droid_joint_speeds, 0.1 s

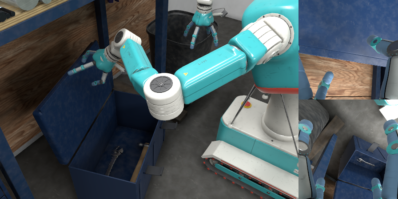R joints 103 26 -67 107 83 -98 11, 418 14 536, 0 0 -100, 0 100 0, 126, tips 0 -73 123, 72 0 123, 0 72 123, -72 0 123. L joints 50 77 -27 109 37 -69 32, 641 453 534, 68 25 -69, -73 32 -60, 79, tips 0 46 123, 96 0 108, 0 -46 123, -97 0 108. Torso joints 38. Camera -49 1055 1188, 43 -61 -66, -82 -57 0

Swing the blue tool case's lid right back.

[0.00, 0.00, 0.00, -0.01, 0.00, 0.00, -0.01, 0.00, 0.000, 0.000, 0.000, 0.000, 0.000, 0.000, 0.000, 0.000, 0.000, 0.000, 0.000, 0.000, -0.42, 0.18, 0.15, 0.66, -0.37, -0.21, 0.54, 0.38, 0.000, 0.000, 0.000, 0.000, 0.000, 0.000, 0.000, 0.000, 0.000, 0.000, 0.000, 0.000, 0.000]
